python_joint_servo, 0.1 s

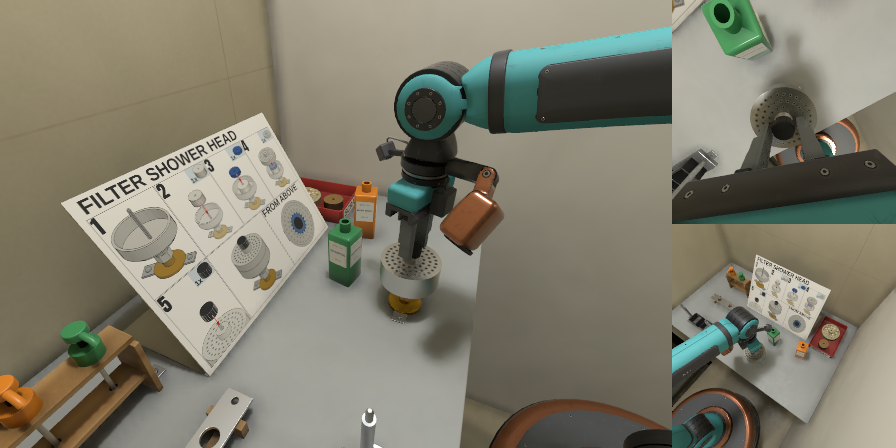R joints 2 -12 115 0 77 -168, 527 -19 132, 0 0 -100, -25 -97 0, 34. Camera 430 411 458, 41 -73 -56, -88 -48 -1
arm.servo_j([0.042, -0.213, 2.001, 0.003, 1.348, -2.927])
arm.gripper.move(0.034)

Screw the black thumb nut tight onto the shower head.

arm.servo_j([0.041, -0.213, 2.000, 0.003, 1.349, -2.926])
arm.gripper.move(0.001)
